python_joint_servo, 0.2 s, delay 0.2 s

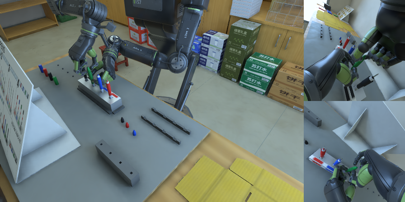R joints 81 17 -84 99 47 -94 88, 507 -6 941, -4 0 -100, 99 -16 -4, 8, tips 16 29 106, 20 60 108, 7 45 62, -9 42 56, -22 41 51. L joints 28 3 -65 99 -46 -97 150, 511 -4 898, 88 -27 -39, -30 -96 0, 1, tips 18 -35 106, 18 -56 108, 6 -46 62, -10 -43 56, -22 -42 50. Torso joints 411. Base. Camera 917 565 1361, -62 -42 -66, -54 84 -3
right.servo_j([1.407, 0.289, -1.468, 1.728, 0.818, -1.645, 1.533])
right.gripper.move(0.008)
right.move_thumb(0.016, 0.029, 0.106)
right.move_index(0.020, 0.060, 0.108)
right.move_middle(0.007, 0.045, 0.062)
right.move_ring(-0.009, 0.042, 0.056)
right.move_little(-0.022, 0.041, 0.051)
left.servo_j([0.482, 0.049, -1.126, 1.725, -0.804, -1.695, 2.618])
left.gripper.move(0.001)
left.move_thumb(0.018, -0.035, 0.106)
left.move_index(0.018, -0.056, 0.108)
left.move_middle(0.006, -0.046, 0.062)
left.move_ring(-0.010, -0.043, 0.056)
left.move_little(-0.022, -0.042, 0.050)
torso.move(0.411)
base.move(0.000, 0.000, 0.000)

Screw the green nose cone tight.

right.servo_j([1.418, 0.395, -1.475, 1.772, 0.887, -1.389, 1.199])
right.gripper.move(0.007)
right.move_thumb(0.017, 0.031, 0.106)
right.move_index(0.019, 0.063, 0.108)
right.move_middle(0.006, 0.043, 0.073)
right.move_ring(-0.010, 0.040, 0.064)
right.move_little(-0.021, 0.039, 0.059)
left.servo_j([0.482, 0.047, -1.126, 1.724, -0.804, -1.698, 2.617])
left.gripper.move(0.000)
left.move_thumb(0.019, -0.040, 0.104)
left.move_index(0.021, -0.050, 0.104)
left.move_middle(0.006, -0.045, 0.063)
left.move_ring(-0.011, -0.043, 0.056)
